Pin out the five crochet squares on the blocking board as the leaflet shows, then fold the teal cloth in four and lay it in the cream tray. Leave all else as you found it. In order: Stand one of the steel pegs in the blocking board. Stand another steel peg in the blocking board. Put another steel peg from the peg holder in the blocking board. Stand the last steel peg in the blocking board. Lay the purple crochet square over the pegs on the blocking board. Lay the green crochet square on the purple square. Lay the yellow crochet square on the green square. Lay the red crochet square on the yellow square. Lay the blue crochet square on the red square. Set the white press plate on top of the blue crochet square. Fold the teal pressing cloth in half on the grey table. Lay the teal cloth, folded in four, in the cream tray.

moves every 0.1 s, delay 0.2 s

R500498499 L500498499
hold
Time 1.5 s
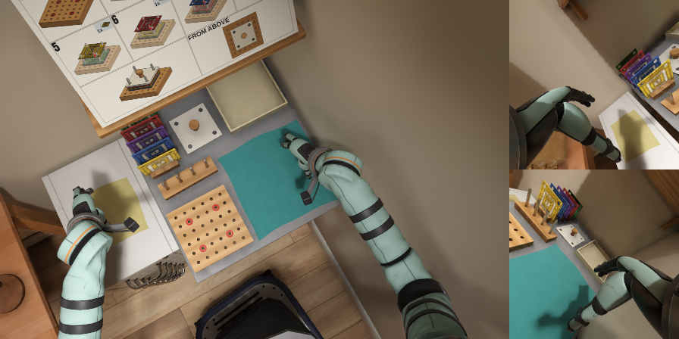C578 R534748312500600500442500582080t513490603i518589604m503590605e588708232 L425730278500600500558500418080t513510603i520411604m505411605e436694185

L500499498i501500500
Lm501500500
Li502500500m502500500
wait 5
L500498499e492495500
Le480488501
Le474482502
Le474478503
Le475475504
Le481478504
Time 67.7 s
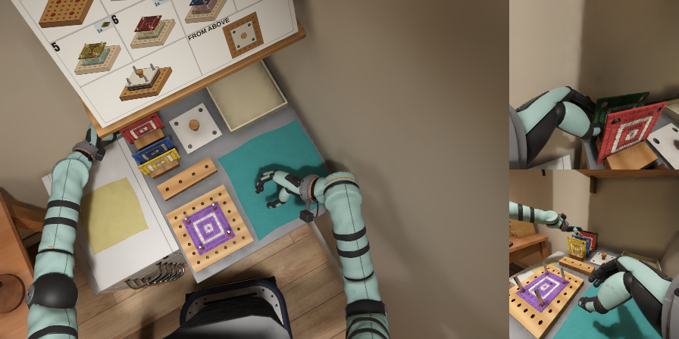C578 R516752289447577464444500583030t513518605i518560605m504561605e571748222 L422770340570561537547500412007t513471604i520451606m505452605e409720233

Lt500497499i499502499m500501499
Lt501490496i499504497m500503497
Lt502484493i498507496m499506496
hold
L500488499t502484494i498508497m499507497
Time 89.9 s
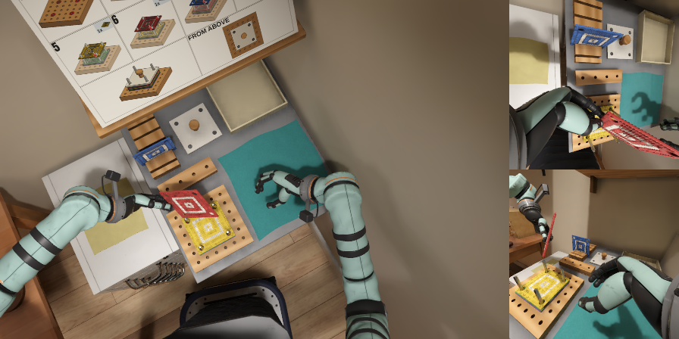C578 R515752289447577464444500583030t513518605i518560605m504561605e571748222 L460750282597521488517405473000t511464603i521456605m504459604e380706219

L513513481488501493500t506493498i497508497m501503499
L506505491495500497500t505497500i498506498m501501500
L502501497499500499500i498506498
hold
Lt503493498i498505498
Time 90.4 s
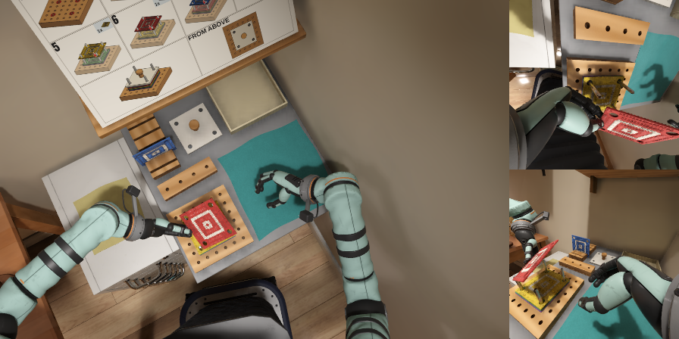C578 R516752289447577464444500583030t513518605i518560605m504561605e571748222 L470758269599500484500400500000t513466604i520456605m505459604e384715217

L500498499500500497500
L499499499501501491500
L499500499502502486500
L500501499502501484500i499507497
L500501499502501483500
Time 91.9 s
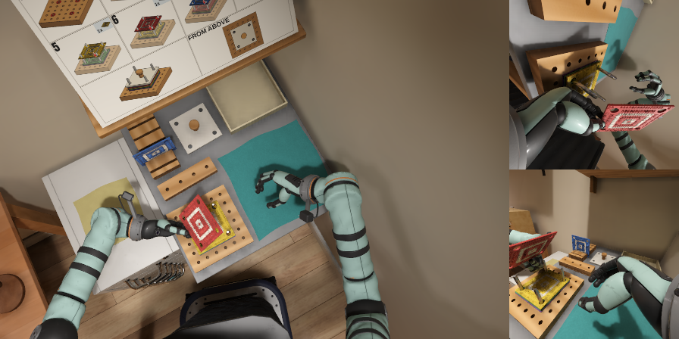C578 R516752289447577464444500583030t513518605i518560605m504561605e572748222 L469758269575439475436423494000t513467604i520456606m505459604e405739210

hold
L499498499497501505500e497499499
L498498499495502511500e494499496
L498498498494502514500
L498498498493502514500e492497497
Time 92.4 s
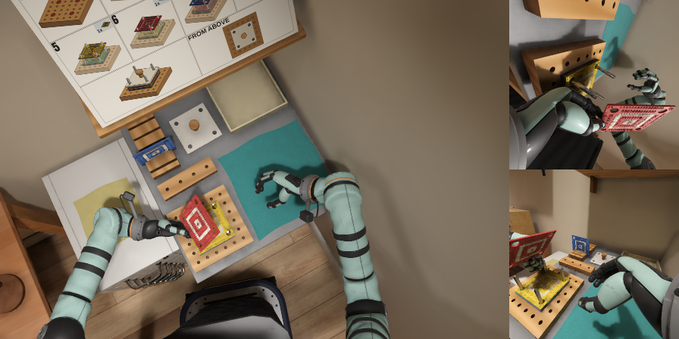C578 R516752289447577464444500583030t513518605i518560605m504561605e572748222 L469758268575438475436424497000t513467604i520456606m505459604e407739210

L497497499493502514500
L498497499494502514500
L498497498494502515500
L498497498493502514500
L498497499493502514500
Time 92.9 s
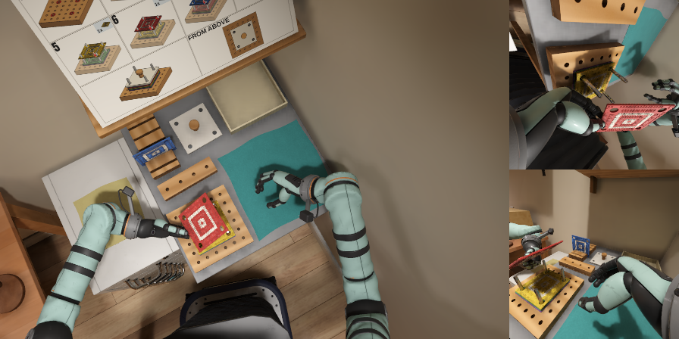C578 R516752289447577464444500583030t513518605i518560605m504561605e571748222 L468759268588457479458410509000t513467604i520456606m505459604e401737209

L498498499493502514500
L498498499494503515500
L499497499494503515500
L499497498493502514500t502493497
L499497498493502514500t502494498
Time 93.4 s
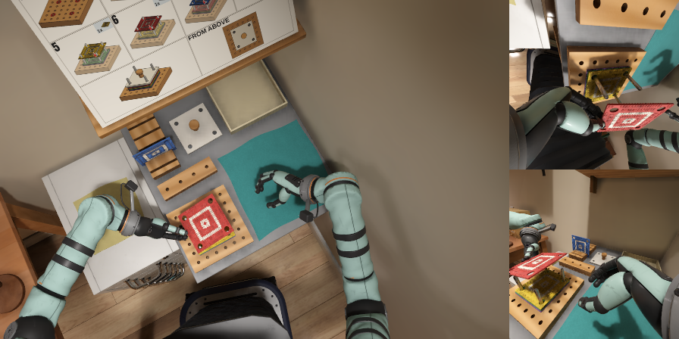C578 R516752289447577464444500583030t513518605i518560605m504561605e571748222 L467759268596480480485404523000t513467604i520456606m505459604e395730213

L499497499494502513500
L499498499495502511500t502493498
L499498499t502494498
hold
hold
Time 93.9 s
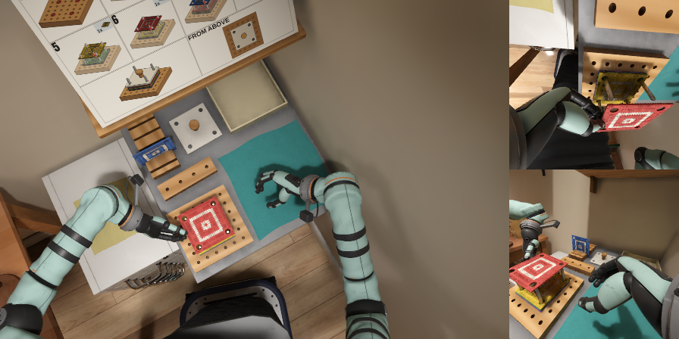C578 R516752289447577464444500583030t513518605i518560605m504561605e571748222 L466759268597501477509407536000t513467604i520456606m505460604e392722220

L501502499501499499500e504507497
L502507499501498498500
L501509499501498498500
L500510499
L500510499499499501500
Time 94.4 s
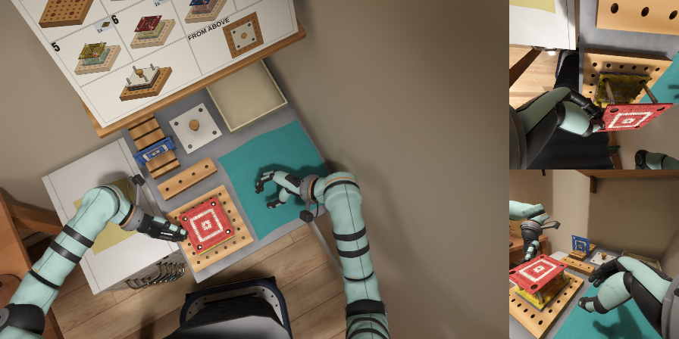C578 R516752289447577464444500583030t513518605i518560605m504561605e571748222 L467760268598501478508407535000t513467604i520456606m505460604e393723219

L501509499498500504500
L500507499496500508500
L500505499494500511500
L500506499495500510500
L500506500498500506500
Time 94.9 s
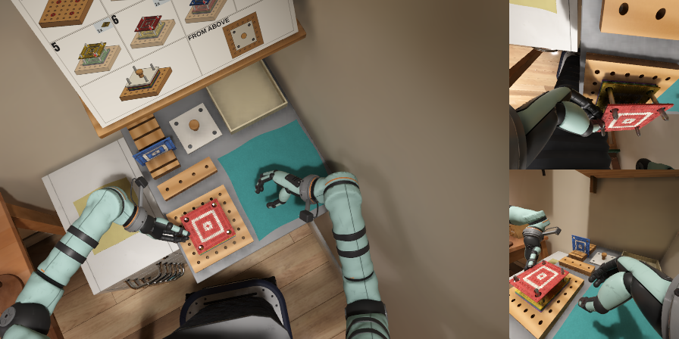C578 R516752289447577464444500583030t513518605i518560605m504561605e572748222 L467766268598505479513409539000t513467604i520456606m505460604e395724220

L500503499499500503500
hold
hold
hold
Lt501497499i499503499
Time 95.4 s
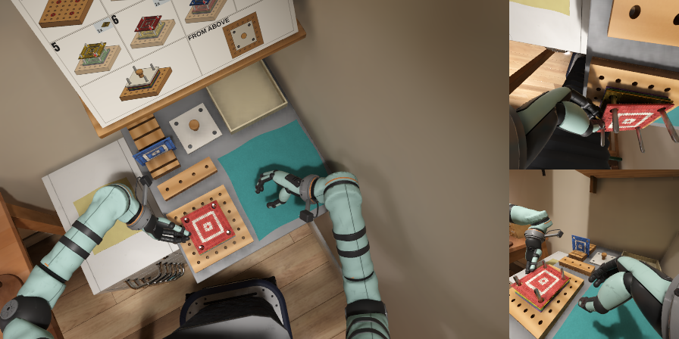C578 R516752289447577464444500583030t513518605i518560605m504561605e571748222 L467769268597514479522413544000t513467604i520456606m505460604e396722223

Lt500499500i500501500m500501500
Lt500501500i500499500m500499500
Lt500502500i500498500m500498500
Lt500502500i500497500m500497500
Lt500503500i500497500m500496500
Lt500506500i500493500m500490501
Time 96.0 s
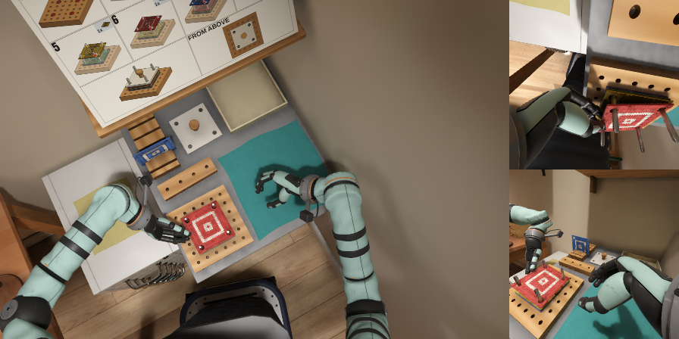C578 R516752289447577464444500583030t513518605i518560605m504561605e571748222 L467769268597514479522413544000t512469605i520454606m505459604e396722223

Lt500505500m500490501
hold
hold
hold
Lm500499500
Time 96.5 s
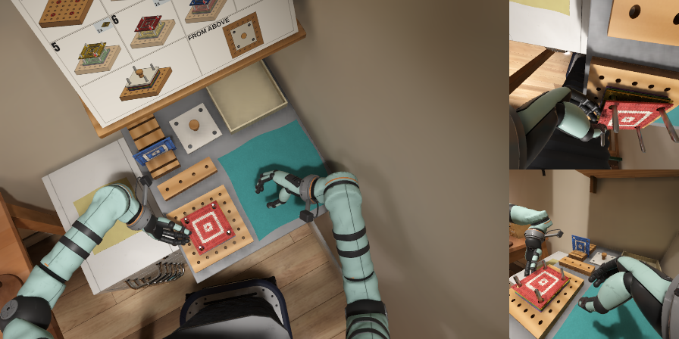C578 R516752289447577464444500583030t513518605i518560605m504561605e571748222 L467769268597514479522413544015t512475604i520447606m505447605e396722223

L495497497501500500500
L485493493502500500500
L478491497508501502500
L479492507517503505500
L482493515523505507500
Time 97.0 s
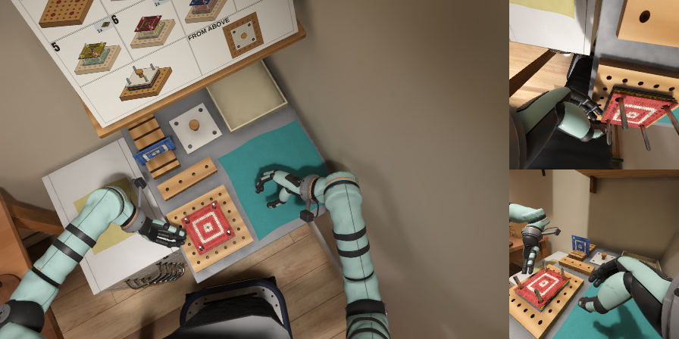C578 R516752290447577464444500583030t513518605i518560605m504561605e571748222 L463768266597515479523412541016t512475604i520446606m505446605e393722221

L484493518526505508500e492498493
L484493519527505509500e492500490
L483493518527504509500
L483494517526504508500
L484493518526505508500
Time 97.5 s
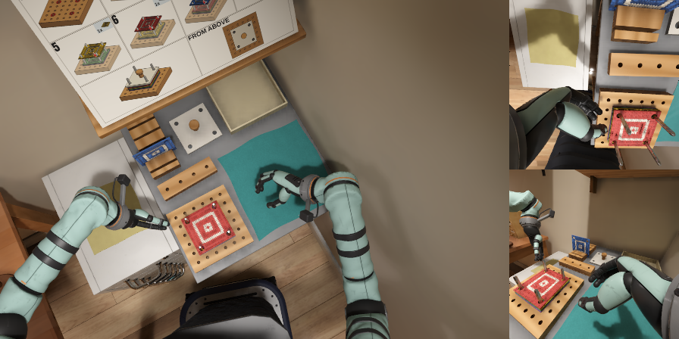C578 R516752290447577464444500583030t513518605i518560605m504561605e571748222 L452765275591539483538408496016t512475604i520446606m505446605e386719216

L484494518527504508500
L484494517527504508500
L484494517527504508500
L484494517527504508500
L484495517527504508500
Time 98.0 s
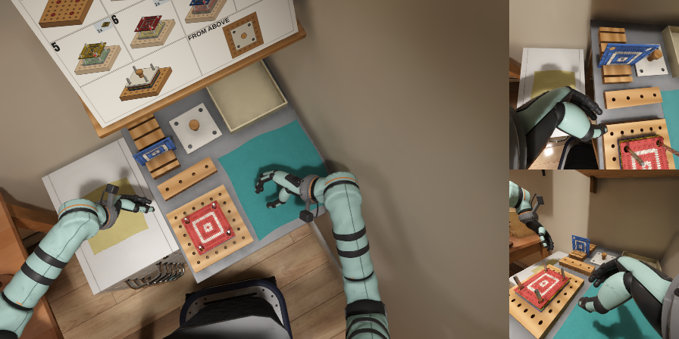C578 R516752289447577464444500583030t513518605i518560605m504561605e571748222 L443763285583556498549426454016t512475604i520446606m505446605e382720209

L484496517527504508500
L484496517527505508500
L484496518526504508500
L486498520524503507500
L488500525522503506500
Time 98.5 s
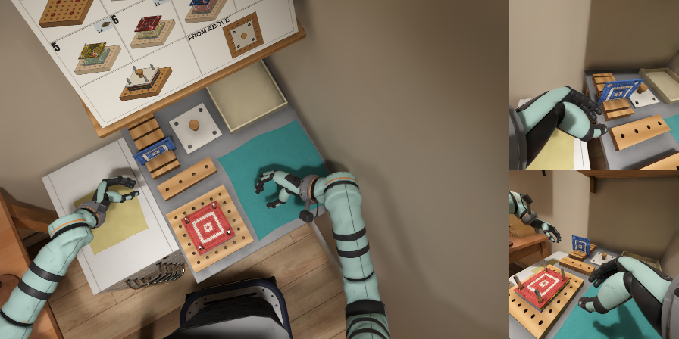C578 R515752289447577464444500583030t513518605i518560605m504561605e571748222 L433761297573564523552471419016t512475604i520446606m505446605e382725200

L492504528517503504500
L498507529509501502500
L501506523
hold
L501500501
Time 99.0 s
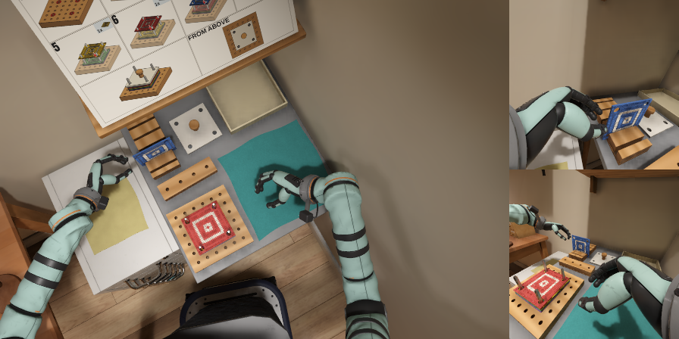C578 R515752290447577464444500583030t513518605i518560605m504561605e571748222 L428763312569562538549500413016t512475604i520446606m505446605e386728203

hold
hold
L507505503
L514511507
L516511508
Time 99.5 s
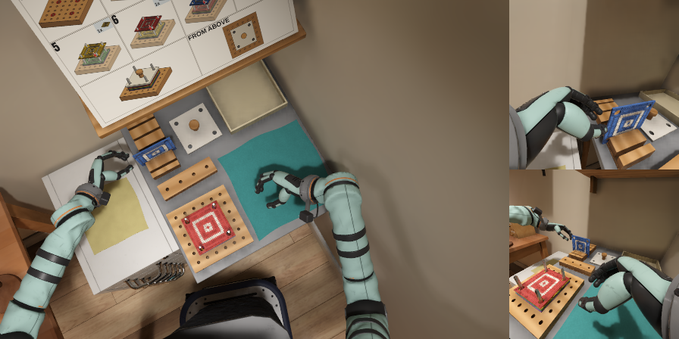C578 R515752289447577464444500583030t513518605i518560605m504561605e571748222 L428764313569562539549500413016t512475604i520446606m505446605e387728205

L514509506
L508505503
hold
L500499499
hold
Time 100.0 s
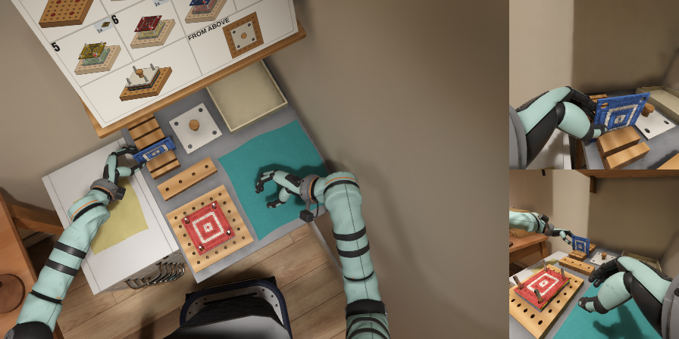C578 R516752290447577464444500583030t513518605i518560605m504561605e571748222 L435769317569562539549500413016t512475604i520446606m505446605e394732209

Lt500497500i500505499m500503500
Lt500495500i500507499m500505500
Lt500495500
Lt500495500i500505500m500505500
Lt500495500i500504500m500505500
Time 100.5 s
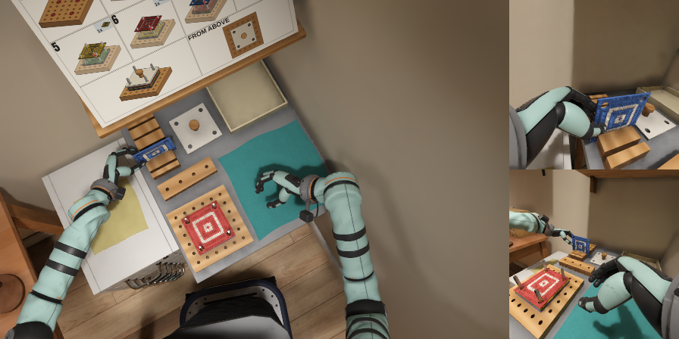C578 R516752289447577464444500583030t513518605i518560605m504561605e571748222 L434769317569562539549500413009t512472605i520452605m505450605e394732210

Lt500495500i500505500m500505500
Lt500500499i499500500m500505500
Lt501493498i499503499m500502499
Lt501486495i498505497m500504497
Lt502481493i498508497m499506496
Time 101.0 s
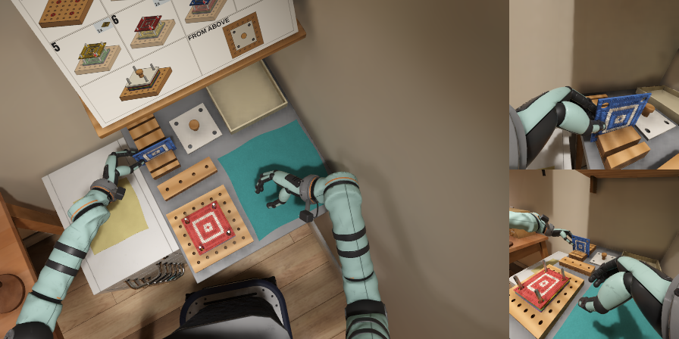C578 R516752289447577464444500583030t513518605i518560605m504561605e571748222 L434769317569562539549500413002t512470605i520455606m505455606e394732210

L501496499t502483493
L501482499i498509497m499507496
L501469497499500499500t502484494
L508469488491501495500
L515476479483501491500
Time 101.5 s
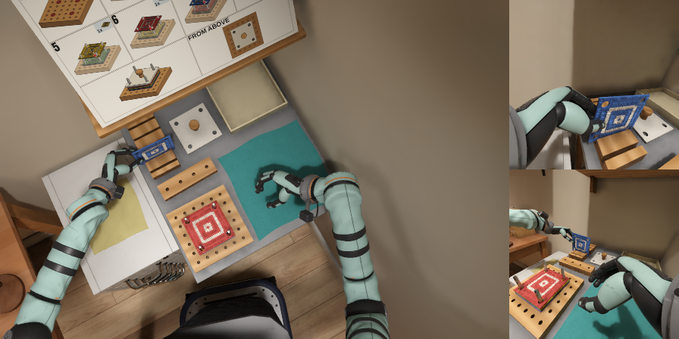C578 R516752290447577464444500583030t513518605i518560605m504561605e571748222 L435765317569562539549499413000t513467604i520455606m505455605e394731209

L519482474478501488500
L520486472476501487500
L520488471475501487500
L520488471475501487500
L520490471475501487500
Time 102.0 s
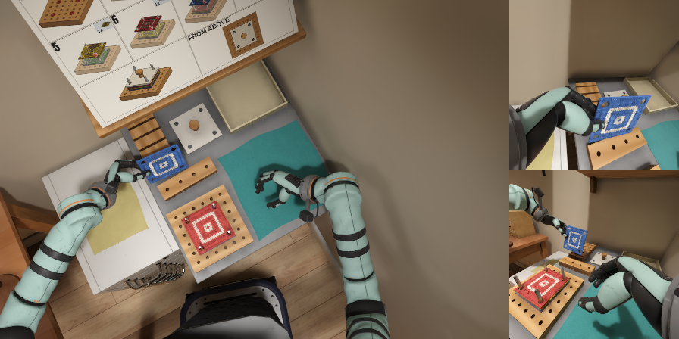C578 R516752289447577464444500583030t513518605i518560605m504561605e571748222 L444754304581556518545461420000t512468604i520455606m505455605e388726210

L520492471475501487500
L520495470474501487500
L521498470475501487500
L521503471475501486500
L520508470475501486500
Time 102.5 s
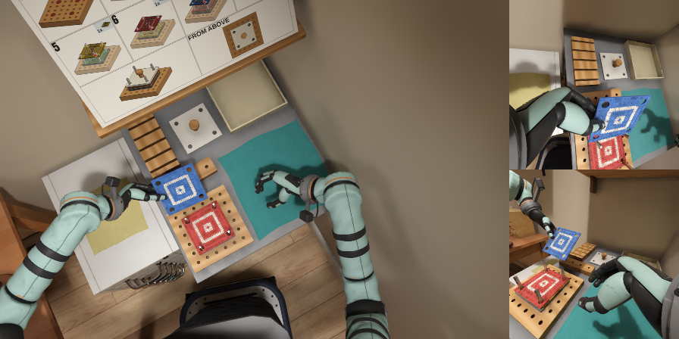C578 R516752289447577464444500583030t513518605i518560605m504561605e571748222 L454750290592539497531423444000t512468604i520455606m505455605e384720213

L520513470475500487500
L520517471476500487500
L517516475480501489500
L513512481485501492500
L507506489491500496500
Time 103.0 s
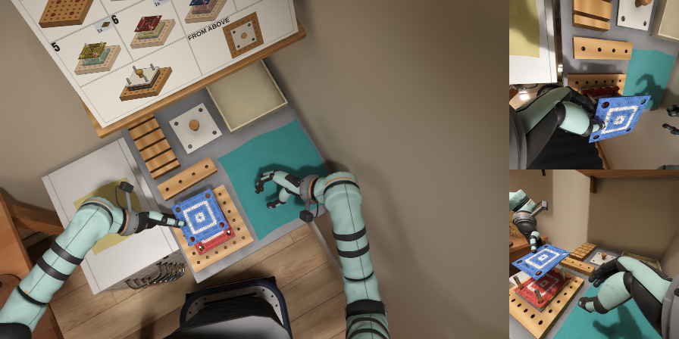C578 R516752289447577464444500583030t513518605i518560605m504561605e571748222 L467756273599507485506401489000t512468604i520455606m505455605e387723212

L502501496
hold
hold
L500502500500498501500
L501507500500496503500t501484494i498509496
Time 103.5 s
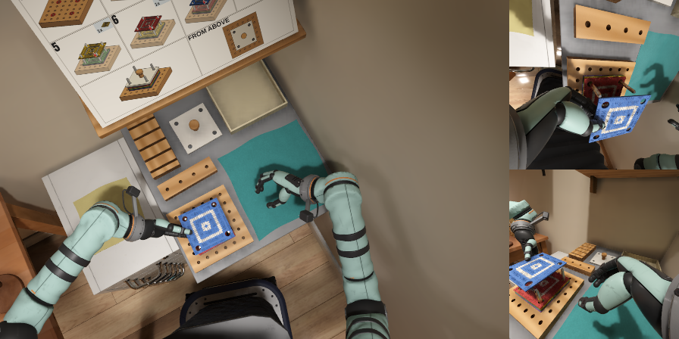C578 R516752289447577464444500583030t513518605i518560605m504561605e571748222 L470758269599500484500400500000t512468604i520455606m505455605e389726211

L501510500
L500511499499499501500
L500511499499499502500
L500510499498499505500e505503503
L500507500495500510500
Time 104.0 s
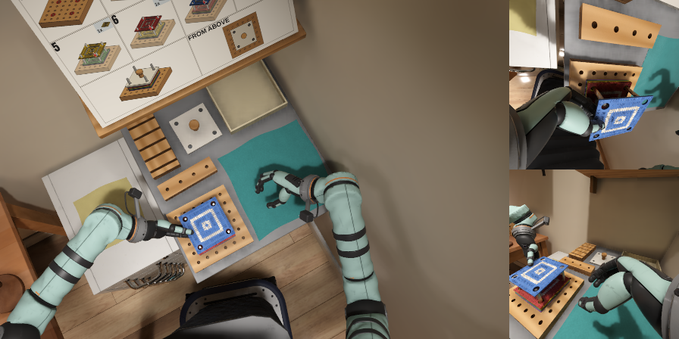C578 R516752289447577464444500583030t513518605i518560605m504561605e571748222 L470764269599503488503400501000t512468605i520456605m505455605e390727210

L501504500493500514500
L501502500493500515500
L500501499494500512500
L499499499497500507500
L500498499499500503500
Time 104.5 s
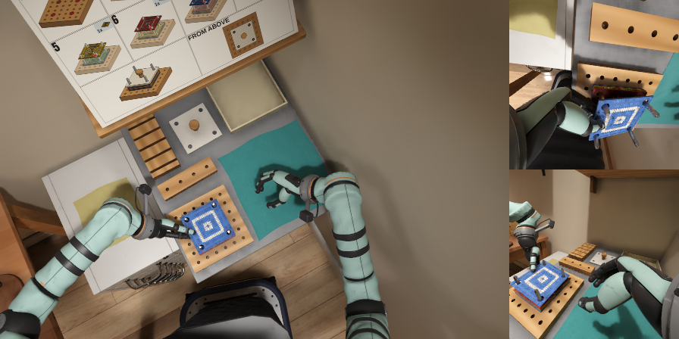C578 R516752290447577464444500583030t513518605i518560605m504561605e571748222 L470768270597522487523404512000t512468605i520456605m505455605e391724216

hold
hold
Lt502487496i498506498m500505498
Lt501496499i499502499m500502499
Lt500501500i500499500m500499500
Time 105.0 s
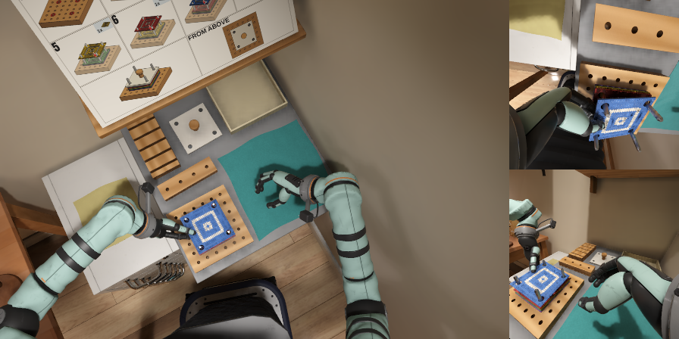C578 R516752289447577464444500583030t513518605i518560605m504561605e571748222 L470768269596526486528405514000t512468605i520456605m505454605e391721219

Lt500501500
Lt500502500i500498500m500498500
Lt500502500i500498500m500498500
Lt500505500i500493500m500495500
Lt501507500i500491500m500492500
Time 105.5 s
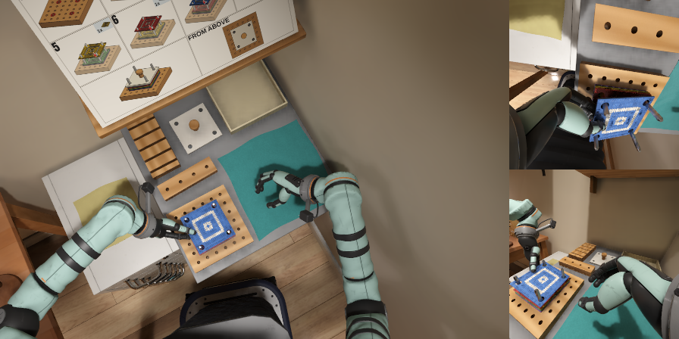C578 R516752289447577464444500583030t513518605i518560605m504561605e571748222 L470768269596526486528405514005t512470605i520454605m505452605e391721219

Lm500491500
Lm501491501
Li500495501m501492501
Li500494501m501493501
L498500499
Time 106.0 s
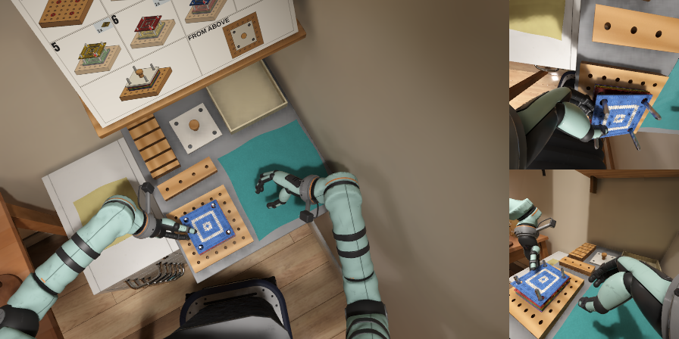C578 R516752289447577464444500583030t513518605i518560605m504561605e571748222 L470768269596526486528405514018t512477605i520448605m505445605e391721219

L489497495501501501500i500493500
L481493492503503502500
L481489497509509507500i500497500m500502500
L486488505515515512500i500502500m500504500
L489488509517518514500m500504500
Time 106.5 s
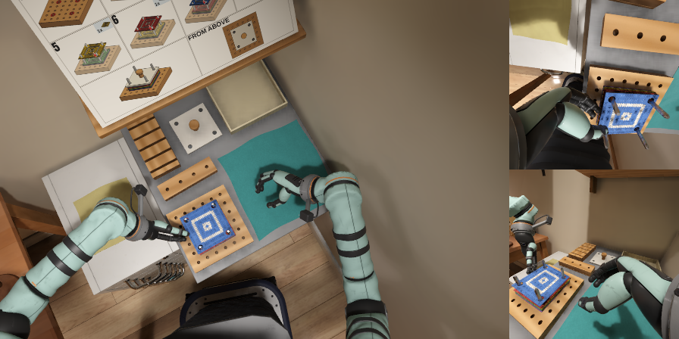C578 R516752290447577464444500583030t513518605i518560605m504561605e571748222 L464766268594530484531405509024t512477605i520441605m506440605e387720217

L490489511517518515500
L490489510518518515500i500501500
L490488509518518515500e501490508
L491488510518518515500
L493489511518517515500
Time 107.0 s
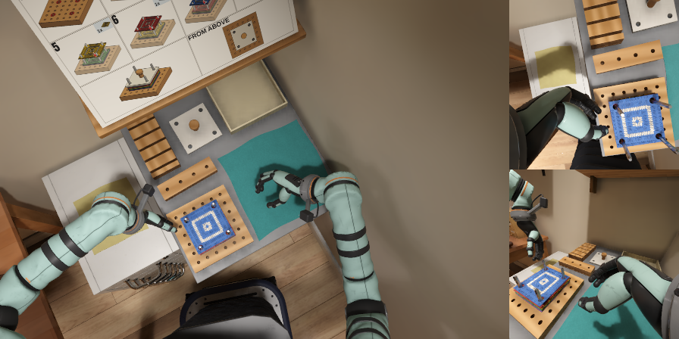C578 R516752290447577464444500583030t513518605i518560605m504561605e571748222 L457762272573561470552422466021t512478605i520444605m506444605e385711223

L497490513518517515500
L501491515518518515500
L507491519518518515500
L514492522518518516500
L522493527519518515500
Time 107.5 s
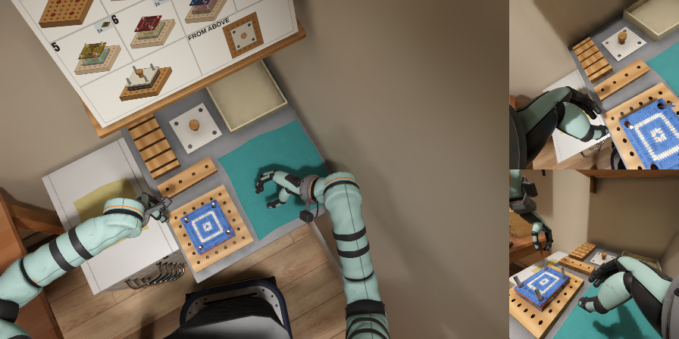C578 R516752289447577464444500583030t513518605i518560605m504561605e571748222 L454758279545586475553452430021t512478605i520444605m506444605e387707227

L528494531519518515500
L531494533519517515500
L531495532518517514500
L526496526515514512500
L519497519512511509500
